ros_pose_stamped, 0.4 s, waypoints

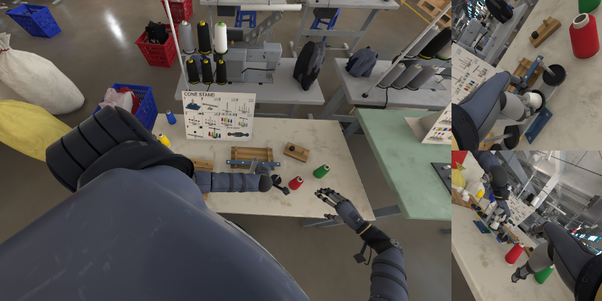R 493 -154 167, 12 59 -80, 20 77 60, 96, tips 15 -12 123, 21 106 124, 4 106 125, -13 107 122, -28 104 102. L 445 124 82, -3 9 -100, -94 -34 0, 29, tips 15 -24 124, 24 -68 126, 7 -67 125, -10 -43 56, -22 -42 51. Base. Head 44 60. Camera 98 46 889, 36 35 -87, 70 -72 0
right_pose: {position: {x: 0.4928, y: -0.1537, z: 0.1670}, orientation: {x: 0.116, y: 0.942, z: 0.315, w: 0.024}}
right_gripper: {position: 0.0960}
right_thumb: {thumb_x: 0.0150, thumb_y: -0.0120, thumb_z: 0.1231}
right_index: {index_x: 0.0211, index_y: 0.1057, index_z: 0.1242}
right_middle: {middle_x: 0.0040, middle_y: 0.1063, middle_z: 0.1253}
right_ring: {ring_x: -0.0125, ring_y: 0.1067, ring_z: 0.1216}
right_little: {little_x: -0.0281, little_y: 0.1044, little_z: 0.1022}
left_pose: {position: {x: 0.4449, y: 0.1243, z: 0.0821}, orientation: {x: -0.817, y: 0.574, z: 0.040, w: 0.029}}
left_gripper: {position: 0.0290}
left_thumb: {thumb_x: 0.0149, thumb_y: -0.0240, thumb_z: 0.1244}
left_index: {index_x: 0.0235, index_y: -0.0685, index_z: 0.1257}
left_middle: {middle_x: 0.0065, middle_y: -0.0674, middle_z: 0.1252}
left_ring: {ring_x: -0.0101, ring_y: -0.0432, ring_z: 0.0559}
left_little: {little_x: -0.0218, little_y: -0.0416, little_z: 0.0506}
base: {forward: 0.0000, left: 0.0000, turn_left: 0.000}
head: {pan: 0.769, tilt: 1.048}

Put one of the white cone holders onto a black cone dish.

right_pose: {position: {x: 0.4933, y: -0.1535, z: 0.1678}, orientation: {x: 0.116, y: 0.942, z: 0.315, w: 0.024}}
right_ring: {ring_x: -0.0126, ring_y: 0.1067, ring_z: 0.1216}
left_pose: {position: {x: 0.4447, y: 0.1246, z: 0.0812}, orientation: {x: -0.817, y: 0.574, z: 0.041, w: 0.028}}
left_gripper: {position: 0.0433}
left_thumb: {thumb_x: 0.0148, thumb_y: -0.0147, thumb_z: 0.1245}
left_index: {index_x: 0.0235, index_y: -0.0779, index_z: 0.1256}
left_middle: {middle_x: 0.0066, middle_y: -0.0774, middle_z: 0.1251}
left_ring: {ring_x: -0.0101, ring_y: -0.0422, ring_z: 0.0579}
left_little: {little_x: -0.0213, little_y: -0.0412, little_z: 0.0515}
base: {forward: -0.0002, left: 0.0001, turn_left: 0.000}
head: {pan: 0.767, tilt: 1.047}
